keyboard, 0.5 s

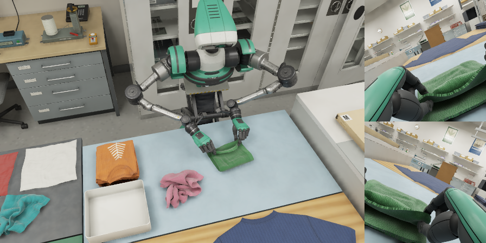R 155 1240 991, 48 81 -33, 37 -53 -77, 0, tips 16 40 123, 16 59 125, 7 45 63, -10 42 56, -22 42 51. L 296 1243 1057, -4 81 -58, -38 53 76, 0, tips 16 -39 123, 16 -57 125, 7 -45 63, -10 -43 56, -22 -42 51. Base. Camera 2077, 0 71 70, 100 1 0

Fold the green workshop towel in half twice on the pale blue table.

R> a1 r2 w2 k1 l1 thumb -1 -16 4 index -3 15 5 middle -1 -1 9 ring 0 -2 8 little 1 -2 5 L> a1 r2 w3 k1 l1 z2 thumb -2 18 5 index -3 -18 5 middle -1 1 9 ring 0 2 8 little 0 2 6
